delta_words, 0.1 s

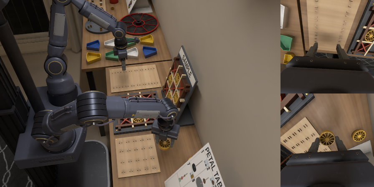R 78 1000 669, 0 100 0, 94 0 -33, 53. L -127 961 1171, 0 100 0, 18 0 -98, 64. Base. Camera 1073, -2 72 70, 100 3 0

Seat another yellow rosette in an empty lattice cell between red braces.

R left 13 up 1 away 51 ccw 2 close 10 L right 0 B500500500
